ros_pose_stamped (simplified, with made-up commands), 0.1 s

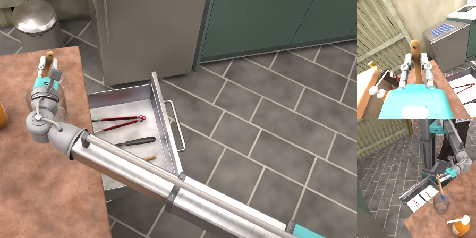R 401 -1008 594, -52 -85 -1, -79 49 -37, 17. Camera 573 -318 1504, -35 -34 -87, -81 58 9
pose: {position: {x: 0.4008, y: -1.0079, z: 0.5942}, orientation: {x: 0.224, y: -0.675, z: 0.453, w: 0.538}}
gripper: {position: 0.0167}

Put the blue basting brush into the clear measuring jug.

pose: {position: {x: 0.4008, y: -1.0080, z: 0.5735}, orientation: {x: 0.224, y: -0.675, z: 0.453, w: 0.538}}
gripper: {position: 0.0003}
